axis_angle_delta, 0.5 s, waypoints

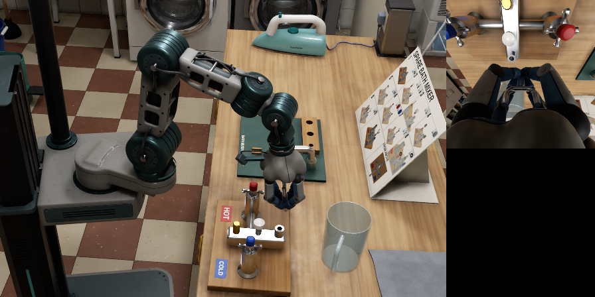R 515 -237 152, 12 -6 -99, 83 55 7, 8, tips 0 -12 157, 13 0 157, 0 14 156, -14 0 157. Base. Camera 187 -1316 1221, 12 77 -63, 99 -13 3

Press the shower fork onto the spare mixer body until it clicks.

position: -1.2 -2.6 -2.9; rotation: 0.41 0.91 0.02 7.8; gripper: 0.0; thumb: 0.0 1.8 -1.0; index: -2.6 0.0 -1.7; middle: 0.1 -2.4 -1.5; ring: 2.5 0.0 -1.6
base: 0.0 0.0 0.0
